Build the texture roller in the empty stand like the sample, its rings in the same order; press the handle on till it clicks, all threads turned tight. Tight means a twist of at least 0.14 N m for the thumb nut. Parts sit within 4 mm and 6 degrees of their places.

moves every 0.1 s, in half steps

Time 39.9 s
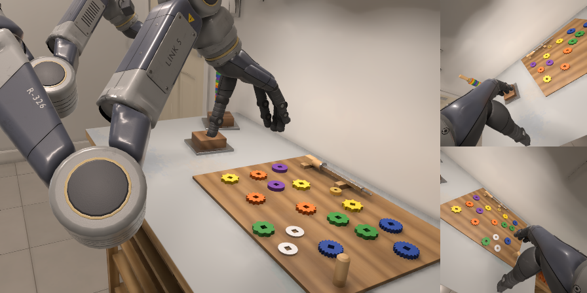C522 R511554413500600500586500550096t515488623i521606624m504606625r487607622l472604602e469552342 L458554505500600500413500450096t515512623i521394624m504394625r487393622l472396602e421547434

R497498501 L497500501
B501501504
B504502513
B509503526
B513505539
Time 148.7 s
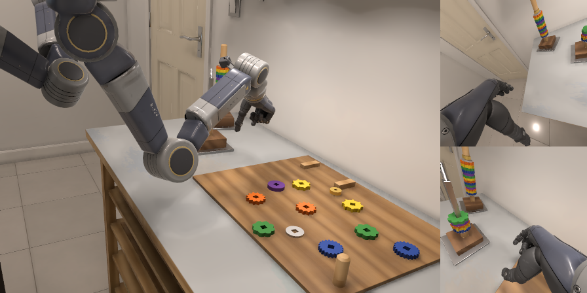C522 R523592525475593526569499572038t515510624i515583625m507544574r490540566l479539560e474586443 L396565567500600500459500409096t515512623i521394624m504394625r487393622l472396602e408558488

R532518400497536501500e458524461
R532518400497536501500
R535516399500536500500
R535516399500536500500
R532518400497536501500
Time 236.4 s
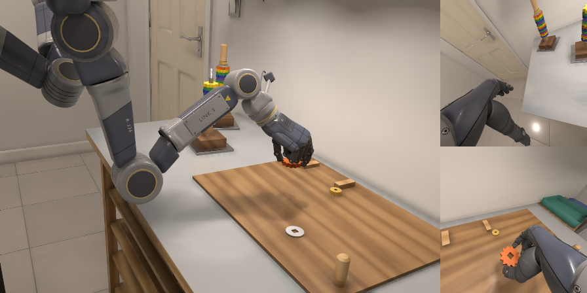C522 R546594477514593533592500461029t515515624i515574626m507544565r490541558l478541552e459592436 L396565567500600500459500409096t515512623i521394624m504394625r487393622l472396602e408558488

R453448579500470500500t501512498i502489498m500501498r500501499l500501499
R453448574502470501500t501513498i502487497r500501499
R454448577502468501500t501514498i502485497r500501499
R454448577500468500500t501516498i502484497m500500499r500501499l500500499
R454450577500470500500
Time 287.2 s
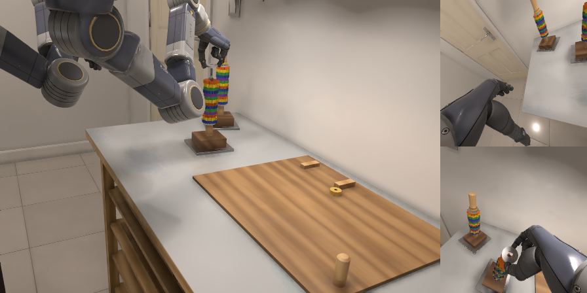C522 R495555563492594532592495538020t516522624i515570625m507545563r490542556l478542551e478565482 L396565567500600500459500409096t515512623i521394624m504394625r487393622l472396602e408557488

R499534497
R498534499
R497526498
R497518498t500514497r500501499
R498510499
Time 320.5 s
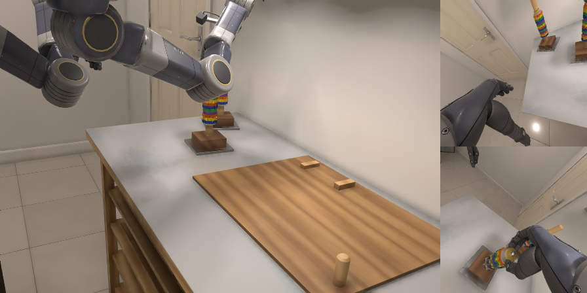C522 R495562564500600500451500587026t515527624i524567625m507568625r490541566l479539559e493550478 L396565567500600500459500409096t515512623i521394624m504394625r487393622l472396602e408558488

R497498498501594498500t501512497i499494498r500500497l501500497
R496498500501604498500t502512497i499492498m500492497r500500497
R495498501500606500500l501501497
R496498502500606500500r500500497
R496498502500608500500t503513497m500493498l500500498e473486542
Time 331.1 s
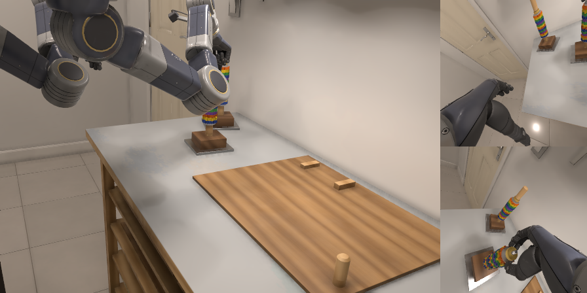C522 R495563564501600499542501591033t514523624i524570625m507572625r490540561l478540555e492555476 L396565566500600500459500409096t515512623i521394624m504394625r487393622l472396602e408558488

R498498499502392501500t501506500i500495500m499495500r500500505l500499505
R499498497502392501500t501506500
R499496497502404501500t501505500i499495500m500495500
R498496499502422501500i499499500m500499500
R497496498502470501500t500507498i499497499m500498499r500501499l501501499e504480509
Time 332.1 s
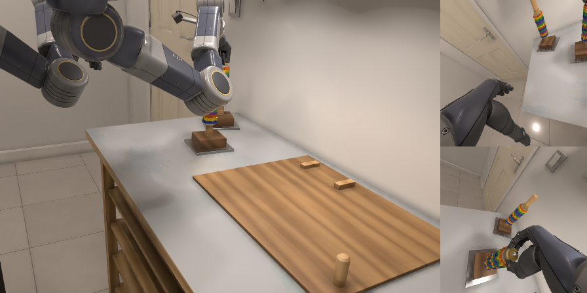C522 R495563564500600499530501595023t514528624i524565625m506567625r490540561l479539555e493555474 L396565567500600500459500409096t515512623i521394624m504394625r487393622l472396602e408557488

R496498502501606498500i499493498r500500497l500500498e478490536
R496498502501608498500
R497496501500598500500t501507498i500497499m500496499r500500499
R497496501498578499500t501500500i499500500m500499500r500500501l500500501
R498496499498530499500t500499500i500502500m500501500
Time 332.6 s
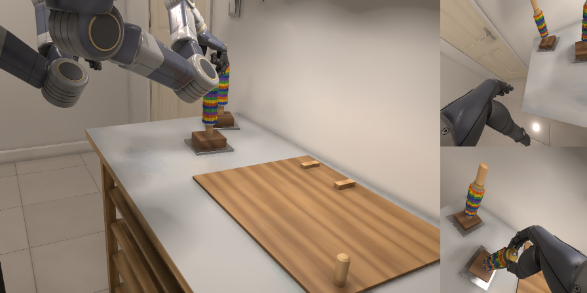C522 R494563565500600500591500541025t513527624i524566625m506568625r491540560l479540554e485551486 L396565567500600500459500409096t515512623i521394624m504394625r487393622l472396602e408558488

R498498496500464500500t500498500i500503500m500503500e520506479
R499500495500420500500t500497500i500504500m500504500
R499498495500400500500t500497500m500504500
R499498497500394500500i500502500m500501500
R499498497500392500500t501498500i500502500r500500502l501500501
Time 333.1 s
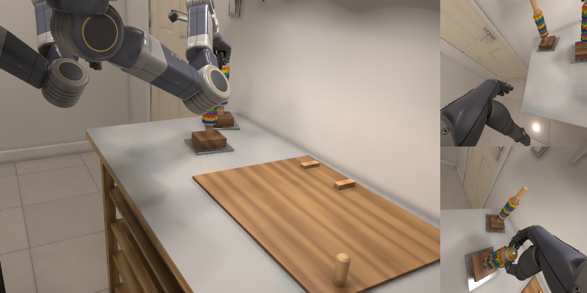C522 R495563564501600499533501594033t513523624i524571625m506572625r491540560l479540555e492555476 L396565567500600500459500409096t515512623i521394624m504394625r487393622l472396602e408558488

R499500497500392500500t502505500i500495500m500495500r500500506l500499505e524488479
R499498497502392501500t501505500i500495500
R499496497501404503500i500495500m500495500l500500503
R498496499502422501500t500501500i500499500m500499500
R498496499502448501500t500506499i499497499m500498499r499501499l500501499
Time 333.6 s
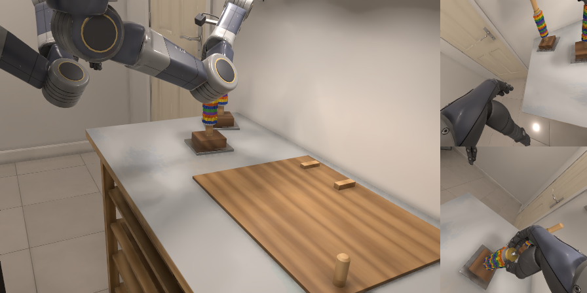C522 R495563564501600500449500586026t515526624i524567626m506568625r490540566l479539559e496548476 L396565567500600500459500409096t515512623i521394624m504394625r487393622l472396602e408558488

R497498498502478501500t501512497i499494498m500496498r500500497l501500497
Rt501513496m500495498r500500497l501500497
R498498499500500500500t501513496i499492498m500493498r500500497
Rr500500497l501500498
Rt500512497r500500497l500500498
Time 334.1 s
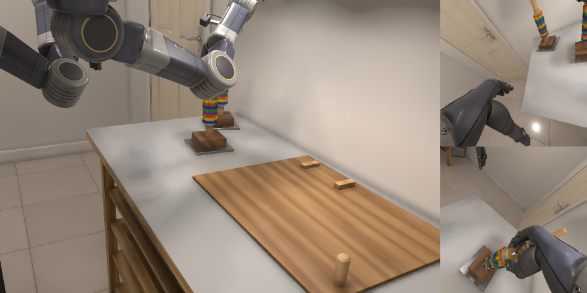C522 R495563564500600500444500583023t515528624i524566625m506567625r490540561l479539555e495546478 L396565567500600500459500409096t515512623i521394624m504394625r487393622l472396602e408558488

R497498498500522500500r500500497l500500498
R497498498500558500500t500513497r500500497l500500498
R497498498498586499500
R496498500498600499500t502513497i499494499r500501498l500501498e496526484
R496498500500604500500
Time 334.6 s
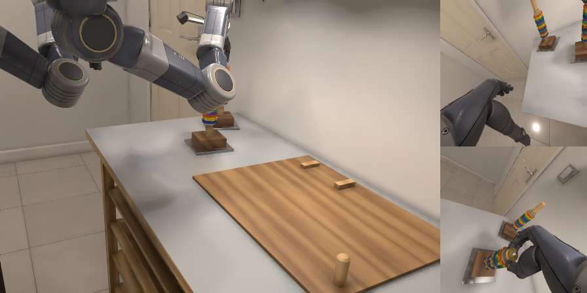C522 R495563564500600499500501600023t513528624i524565625m507567625r491540558l479540553e495553473 L396565567500600500459500409096t515512623i521394624m504394625r487393622l472396602e408558488

R495498501500606500500
R495498501500608500500t503513496r499501499l500501499
R496498502500608500500
R497498501500596500500t501507499i500497499m500497499e466472557
R497498501498578499500t499500500i500499500m500499500r501499501l500499501
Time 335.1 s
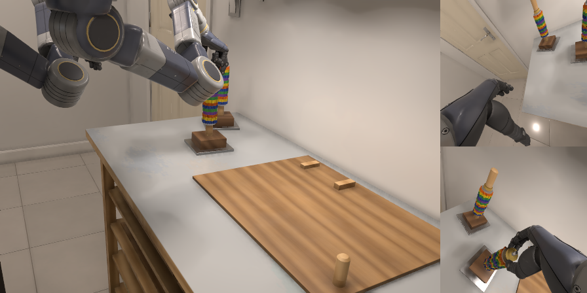C522 R494563564500600500587500549024t514527624i524566625m507567625r490541557l478541551e488551483 L396565567500600500459500409096t515512623i521394624m504394625r487393622l472396602e408558488

R498498499498532499500t499498500i500501500m500501500
R498498496498464499500t500498500i500503500m500503500
R499500495500418500500t501497500i500504500m500504500
R499500495500400500500t501496500i500505500m500505500r500500502l501500502e538520444
R499498495500394500500m500502500r499500503
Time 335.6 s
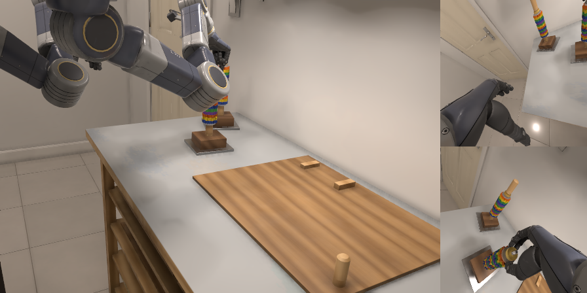C522 R494563564500600499560500580033t514523624i524570626m507572625r491540558l478540553e491553478 L396565567500600500459500409096t515512623i521394624m504394625r487393622l472396602e408558488

R499498497500392500500t501498500r499499503l500499505
R498498499502392501500t501505500i500494500m500495500r499500507l500499506
R498498499502394501500i500494500m500495500
R499496497502404501500i500494500m500495500
R498496499502422501500t500504500i500498500m500496500
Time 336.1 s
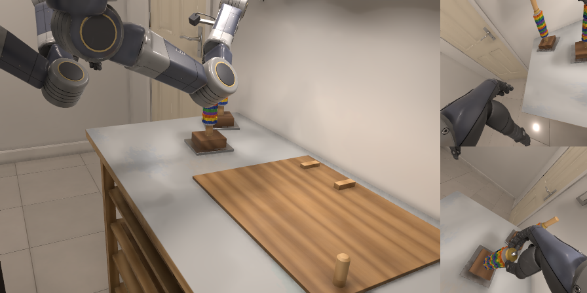C522 R495563564501600500459500591026t515526624i524567626m507567626r490540566l479539560e496550475 L396565567500600500459500409096t515512623i521394624m504394625r487393622l472396602e408558488

R497498501502470501500t501504499i499497499m500498499r500500499l500500499
R497498498500536500500t501510497i499494498m500496498r500500497l501500497
R495498497500580500500t501511497i499493498e501530475
R495498497500598500500t501509498i499495499r500500497l501501497
R496498500500604500500t502510498i499494499r500500497
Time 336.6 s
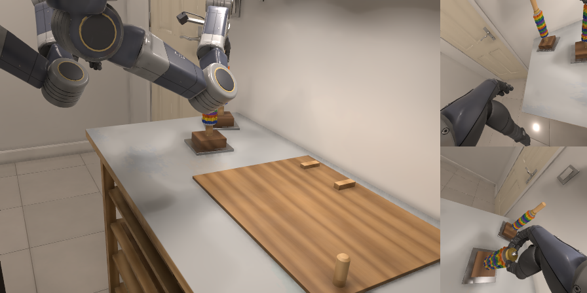C522 R495563563500600499499501600024t514527624i524566625m507567625r490540563l479539557e496553473 L396565567500600500459500409096t515512623i521394624m504394625r487393622l472396602e408557488

R496498502500608500500t502512497i499494498m499495498r500500497l501500498
R496498502500608500500i499493498m499494498r500500497l500500498
R496498502500606500500t503514497i499492498m499493498l500500498e470478554
R497498501498596499500t501507499i499496499m500496499r500500499l500500499
R497498501498580499500t501500500i500501500m501500500r500500501l500500501
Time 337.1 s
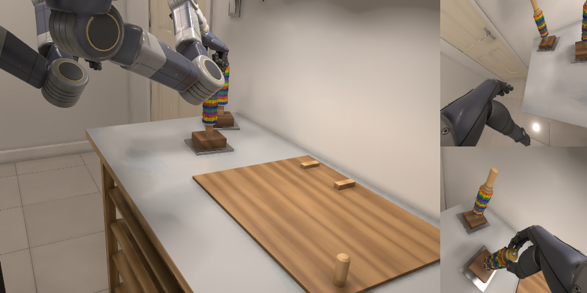C522 R495563564500600500583500555024t514527624i524565625m506566625r490540559l479540554e488551483 L396565567500600500459500409096t515512623i521394624m504394625r487393622l472396602e408558488

R497498498498552499500t500498500i500502500m501502500
R497498498500522500500t500497500i500503500m500503500
Rt500497500i500504500m500504500r500500501
hold
Rt501498500i500504500m500502500r500500502l500500502
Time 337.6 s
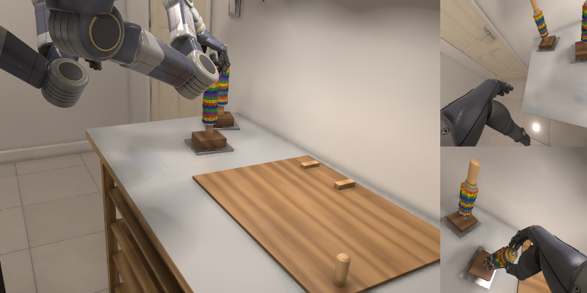C522 R494563564500600500594500534032t513523624i524570625m507571625r490540561l478540555e485549488 L396565567500600500459500409096t515512623i521394624m504394625r487393622l472396602e408558488

R498498499498480499500i500502500r500500502
R499500497498438499500r500500502e533514461
R499500495500406500500r500500502l500500502
R499498495502394501500r500500502
R498498496502392501500r500500502
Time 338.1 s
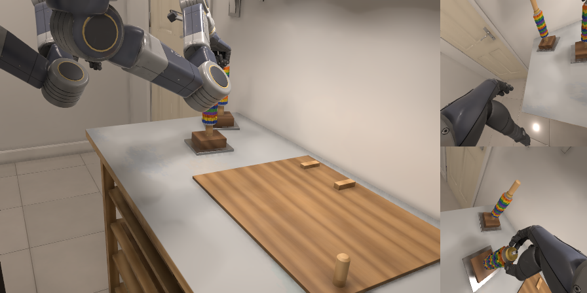C522 R494563564500600499548501588035t514522624i524572626m507572625r490540565l478540558e492553477 L396565567500600500459500409096t515512623i521394624m504394625r487393622l472396602e408558488

R498498496502394501500l501500501
R499496497502414501500r500501501e519492481
R498496499503456499500
Rl500499501
R497498498
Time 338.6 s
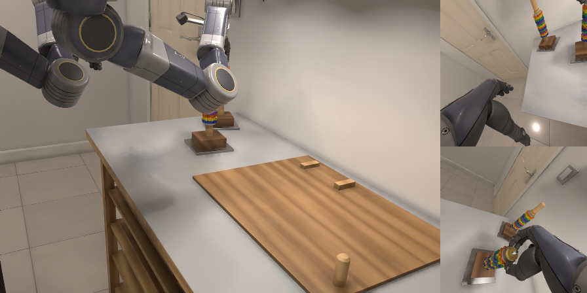C522 R495563564501600500500500600035t514522624i524572626m507572625r490540566l479539559e496553472 L396565567500600500459500409096t515512623i521394624m504394625r487393622l472396602e408558488

Rt501507500i500492500m500492500
Rt501502500i499498500m500499500
Rt501511498i499495499m500495498r500500498l500501498
Rt502520494i499491497m499491496r500500497l501500497
Rt502523493i499488497m499488496r500500497l501500497
